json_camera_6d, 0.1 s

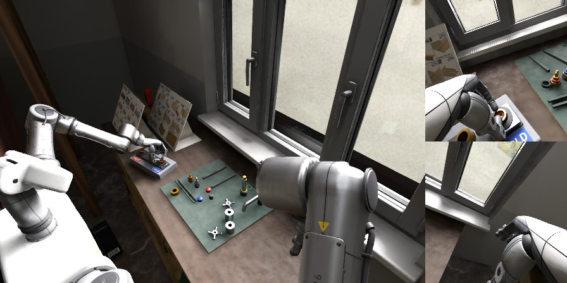R 218 197 513, 5 82 58, 96 -20 20, 104, tips 9 -10 133, 25 112 135, 7 113 135, -11 113 131. L -278 97 1347, 24 89 38, -72 42 -55, 2, tips 17 -38 123, 19 -64 124, 7 -48 73, -11 -45 65. Base. Camera 1690, -5 -82 -57
{"right": {"position": [0.218, 0.197, 0.513], "rotation": [-0.274, -0.544, 0.793, 0.960, -0.197, 0.197], "gripper": 0.104, "thumb": [0.009, -0.010, 0.133], "index": [0.025, 0.112, 0.135], "middle": [0.007, 0.113, 0.135], "ring": [-0.011, 0.113, 0.131]}, "left": {"position": [-0.278, 0.097, 1.347], "rotation": [0.650, 0.145, -0.746, -0.721, 0.425, -0.547], "gripper": 0.002, "thumb": [0.017, -0.038, 0.123], "index": [0.019, -0.064, 0.124], "middle": [0.007, -0.048, 0.073], "ring": [-0.011, -0.045, 0.065]}, "base": [0.000, 0.000, 0.000]}

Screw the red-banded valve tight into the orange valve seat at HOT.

{"right": {"position": [0.218, 0.197, 0.513], "rotation": [-0.274, -0.545, 0.792, 0.960, -0.197, 0.197], "gripper": 0.104, "thumb": [0.009, -0.010, 0.133], "index": [0.025, 0.112, 0.135], "middle": [0.007, 0.113, 0.135], "ring": [-0.011, 0.113, 0.131]}, "left": {"position": [-0.278, 0.097, 1.347], "rotation": [0.650, 0.145, -0.746, -0.722, 0.425, -0.547], "gripper": 0.008, "thumb": [0.016, -0.033, 0.122], "index": [0.018, -0.068, 0.124], "middle": [0.007, -0.048, 0.075], "ring": [-0.011, -0.044, 0.069]}, "base": [0.000, 0.000, 0.000]}
